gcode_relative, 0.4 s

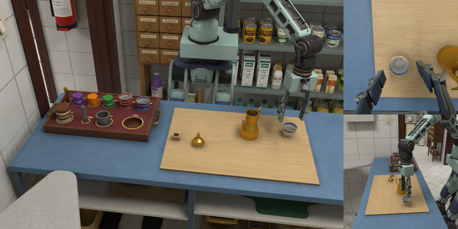R 518 366 107, 0 -1 -100, 27 -96 1, 72. Base. Camera 1681 76 904, -81 -11 -58, -14 99 0

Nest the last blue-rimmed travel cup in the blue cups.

G91 G1 X-0.2 Y4.6 Z-16.2
